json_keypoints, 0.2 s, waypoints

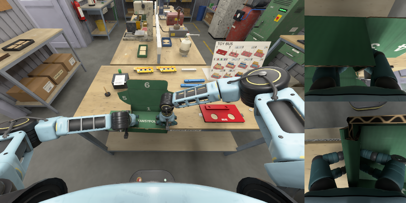R 416 -92 849, 0 -10 -100, 5 99 -10, 9, tips 19 -9 108, 19 16 108, -19 17 107, -19 -9 107. L 430 128 877, 49 -1 -87, 3 100 0, 0, tips 19 6 129, 19 -8 125, -19 -7 125, -19 7 125. Base. Head 0 52. Camera 128 0 1441, 62 0 -79, 0 -100 0
{"right": {"points": [416.6, -79.9, 968.6, 415.3, -106.1, 850.6, 416.8, -77.5, 847.7], "thumb": [18.6, -8.5, 107.7], "index": [18.6, 16.5, 107.6], "middle": [-18.6, 16.8, 107.0], "ring": [-18.6, -8.8, 107.5]}, "left": {"points": [371.9, 128.7, 982.0, 430.5, 137.5, 877.2, 430.0, 117.5, 877.1], "thumb": [18.6, 6.1, 129.3], "index": [18.6, -7.9, 124.8], "middle": [-18.6, -6.9, 125.2], "ring": [-18.6, 7.4, 124.9]}, "base": [0.0, 0.0, 0.000], "head": [-0.002, 0.902]}

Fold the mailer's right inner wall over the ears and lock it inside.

{"right": {"points": [416.7, -82.4, 964.8, 415.5, -106.0, 846.5, 416.7, -81.8, 844.2], "thumb": [18.6, -7.3, 106.8], "index": [18.6, 14.4, 106.8], "middle": [-18.6, 14.7, 106.9], "ring": [-18.6, -6.9, 106.7]}, "left": {"points": [372.8, 129.7, 978.2, 431.1, 138.1, 873.1, 430.4, 118.1, 873.1], "thumb": [18.9, -2.6, 125.2], "index": [18.6, -0.3, 121.2], "middle": [-18.6, 1.4, 120.9], "ring": [-18.6, -0.4, 121.1]}, "base": [-0.1, -0.2, 0.000], "head": [-0.003, 0.902]}
